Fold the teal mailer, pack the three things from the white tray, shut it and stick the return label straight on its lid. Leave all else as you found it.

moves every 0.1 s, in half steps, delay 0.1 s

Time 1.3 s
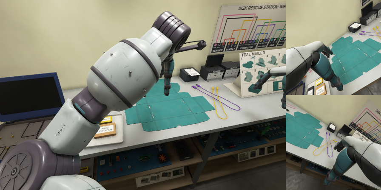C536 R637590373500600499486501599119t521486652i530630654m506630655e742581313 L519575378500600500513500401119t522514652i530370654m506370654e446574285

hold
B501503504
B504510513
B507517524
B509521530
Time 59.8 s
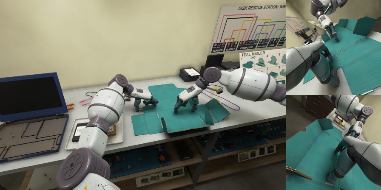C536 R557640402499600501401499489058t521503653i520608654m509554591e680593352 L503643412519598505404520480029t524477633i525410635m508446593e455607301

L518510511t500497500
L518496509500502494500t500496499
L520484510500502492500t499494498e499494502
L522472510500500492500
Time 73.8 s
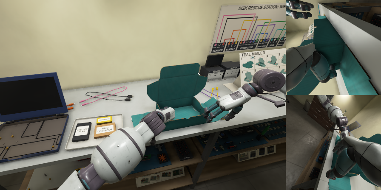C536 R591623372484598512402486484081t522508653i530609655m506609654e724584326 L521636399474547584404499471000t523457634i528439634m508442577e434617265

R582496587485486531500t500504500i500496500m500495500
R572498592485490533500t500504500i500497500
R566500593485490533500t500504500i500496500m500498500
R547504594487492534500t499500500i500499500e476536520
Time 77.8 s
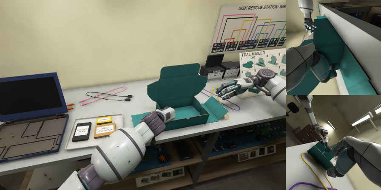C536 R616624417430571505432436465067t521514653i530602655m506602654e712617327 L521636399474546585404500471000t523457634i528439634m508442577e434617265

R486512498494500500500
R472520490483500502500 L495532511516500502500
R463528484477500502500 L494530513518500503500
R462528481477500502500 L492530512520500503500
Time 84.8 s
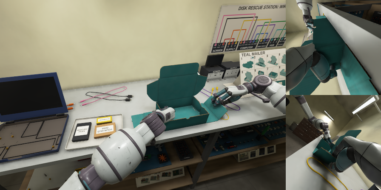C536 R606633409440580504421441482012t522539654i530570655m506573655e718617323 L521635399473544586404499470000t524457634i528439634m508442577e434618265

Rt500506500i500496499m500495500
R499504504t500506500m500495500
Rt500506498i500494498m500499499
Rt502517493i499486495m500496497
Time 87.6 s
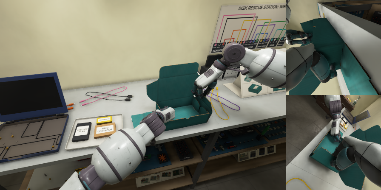C536 R577612402511597520404515478000t521547653i529563655m506566654e690584349 L521635399473544586404499470000t524457634i528439634m508442577e434618265

R506506508497498510500t504523491i500482492m500494497
R514506510495498517500t501508498i500494498m500498499
R525508515492500521500t500499500i500501500m500501500
R527508516491498525500
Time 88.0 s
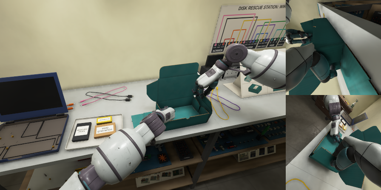C536 R578612403505598519403509477000t521547653i528564655m506566654e693586348 L521635399473544586405499470000t524457634i528439634m508442577e434618265

R527506516491498526500t500499500m500501500
R529506516490498528500i500500499e538528475
R529504516490496528500t499498499i500502499m500503499
R529504516490496528500t499494500i500509500m500507500
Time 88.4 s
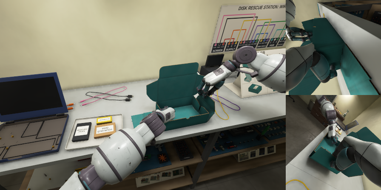C536 R583612404487598513403490476003t521544653i529566655m506568654e700592343 L521635399473544586404499470000t524457634i528439634m508442577e434618265

R525504513488496528500t500490499i500517500m500510500
R527506514489496526500t500488500i501516500m500512501
R527504514490496528500t501489500i501512500m500512501
R529504514490496528500t500490501i501509500m500512501
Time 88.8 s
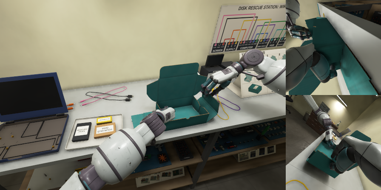C536 R588612406467594506408470475024t521534653i529580654m506578654e705599338 L521635399473544586405499470000t524457634i528439634m508442577e434618265

R533506515490496528500t500490500i500509500m500511500
R536508518491494526500t500489500i500510500m500511500
R546512523493494525500t500489500i500511500m500511500e511528482
R553516527498496524500t500490500i500510500m500509500e514526481
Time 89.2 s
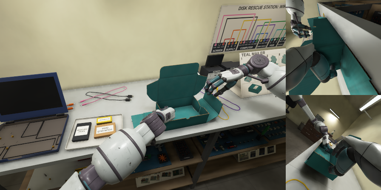C536 R595611408449586499417450475050t521522653i530592655m506593655e708607334 L521635399473544586405499470000t524457634i528439634m508442577e434618265

R562524531502496523500t500495500i500506500e512528480
R563534534505496520500t501499500e507530483
R557542534508498517500e504526486
R548548530509498511500
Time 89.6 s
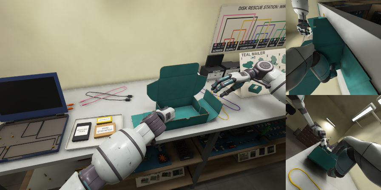C536 R607615413435576499427437472067t521514653i530601655m506601655e711613330 L521635399473544586405499470000t524457634i528439634m508442577e434618265

R532552525511498507500
R519550520512498503500
R507536512508500500500
hold
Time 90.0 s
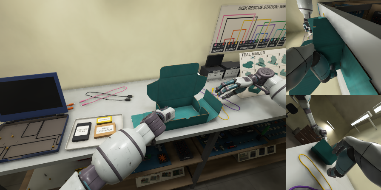C536 R615624418430571504432435466067t522514653i530601655m506601655e710618328 L521635399473544586405499470000t524457634i528439634m508442577e434618265

hold
hold
R479502501504500501500 L494530513
R459500497508500502500 L494528513522500502500
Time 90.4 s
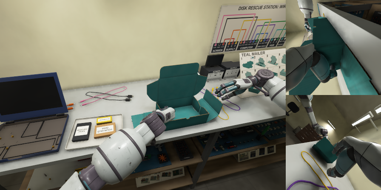C536 R615625418430571505432436465067t522514653i530601655m506601655e711618328 L521635399473544586405499470000t524457634i528439634m508442577e434618265

R440502492510498503500e491510504
R432504490507498504500e486512506 L492528514522502504500
R424504490502498507500e477518508 L494528513
R422504489500498508500e470522511
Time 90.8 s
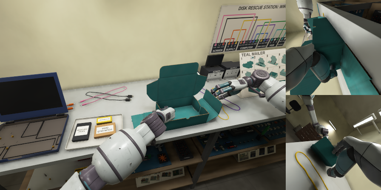C536 R605624416429569509433436461067t522514653i530601655m506601655e709620329 L521635399472543586405498470000t525457634i528439634m508443577e434618265

R421506487498498508500e468524512
R425508488498498508500e470522510
R429510487498498508500e473520509
R437508487
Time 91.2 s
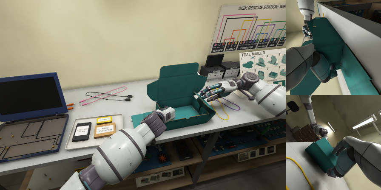C536 R589624413425565507438433460067t522514653i530601655m506601655e702625331 L521635399472543586405499470000t525457634i528439634m508443577e434618265

R445502489501500496500i501501500
R452494493503504490500
R462492496503504488500
R469498498503504490500
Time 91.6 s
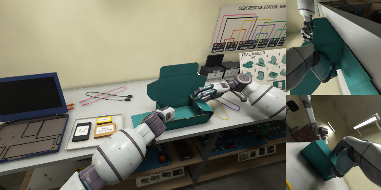C536 R578624410426566508437434460068t522514653i530602655m506601655e698626333 L521635399472543586405498470000t525457634i528439634m508443577e434618265

R483502502t499501500
Rt499502500
R497504503i499499500
Rt499503500i499498500
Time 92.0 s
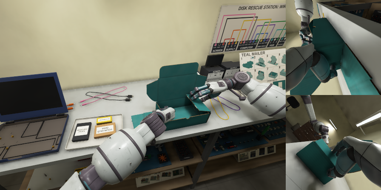C536 R574623409429570510433437460069t522512653i530603655m506601655e698624334 L521635399472543586405498470000t525457634i528439634m508443577e434618265

R497506503499502498500t500502500m500498500
R493508504502506486500t500501500i500499500m500495500e511472507
R489508503507508475500e518452511
R487508501511512468500m500495500
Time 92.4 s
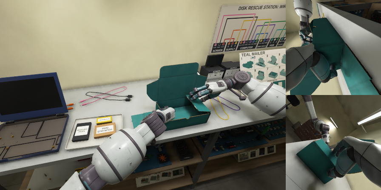C536 R574623409433574512428442461067t521513653i530602655m506598655e699622334 L521635399472543586405498470000t525457634i528439634m508443577e434618265

R489514501511514466500m500495500
R493518502510514465500m500495500
R495522505510514465500m500495500
R495524505510514465500m500495500
